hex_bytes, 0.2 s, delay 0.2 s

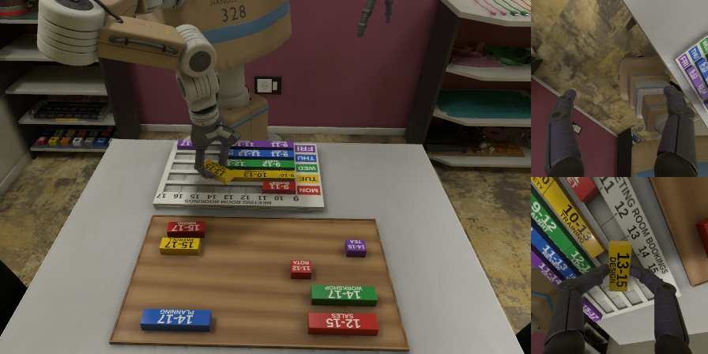R -115 588 762, 7 99 11, -59 13 -80, 24, tips 0 -21 146, 0 20 146. L 301 369 1120, 0 100 0, -66 0 -75, 126, tips 0 75 146, 0 -74 147. Base. Camera 661, 0 63 78, 100 0 0

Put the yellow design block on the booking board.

7B279783480B79958FEC8800800800800800800800800800800800800000800800800800800800800800800
